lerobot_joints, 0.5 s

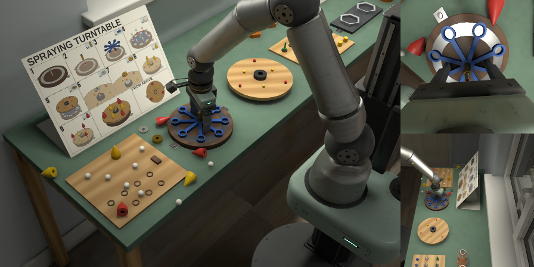R joints 63 23 -21 120 13 39 -69, 114 -425 33, 0 0 -100, -39 -92 0, 83. Torso joints 356. Camera 882 282 978, -53 -49 -69, -68 73 1
{"j1.pos": 62.6, "j2.pos": 23.3, "j3.pos": -20.6, "j4.pos": 119.5, "j5.pos": 12.9, "j6.pos": 39.1, "j7.pos": -68.7, "grip.pos": 76, "t1.pos": 356.4}

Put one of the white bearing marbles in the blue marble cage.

{"j1.pos": 58.7, "j2.pos": 15.7, "j3.pos": -23.3, "j4.pos": 117.8, "j5.pos": 8.5, "j6.pos": 47.8, "j7.pos": -61.6, "grip.pos": 45, "t1.pos": 356.4}
